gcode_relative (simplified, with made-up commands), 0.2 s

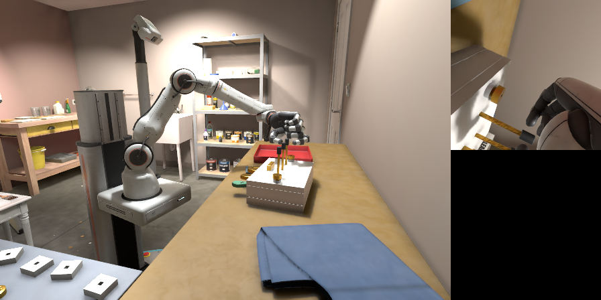R 611 260 175, 23 -94 -26, 97 24 0, 19, tips 24 38 154, 24 95 156, 9 62 105, -14 57 94, -30 55 85. Base. Camera 931 -649 385, -54 81 -24, 84 55 -2

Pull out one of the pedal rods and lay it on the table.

G91 G1 X0.0 Y0.4 Z-0.2 A0.0 B0.0 C0.0 S13.6
M100 (thumb) 0.0 4.4 0.0
M100 (index) 0.1 -4.6 0.0
